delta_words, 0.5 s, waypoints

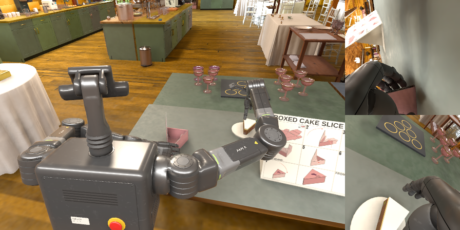R 378 604 946, -4 100 0, 43 1 90, 96, tips 15 -12 123, 21 106 124, 4 106 125, -13 107 122, -28 104 102. L -36 707 755, 32 63 71, -91 0 41, 47, tips 15 -16 125, 21 -77 125, 4 -78 125, -13 -78 121, -28 -80 109. Base. Camera 1508, -2 54 84, 100 3 0

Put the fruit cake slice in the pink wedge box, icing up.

R right 13 down 4 away 1 cw 1t500500500i500500500m500500500r500500500l500500500 L right 0 open 1t500500499i500500500m500500500r500500500l500500500 B500500500
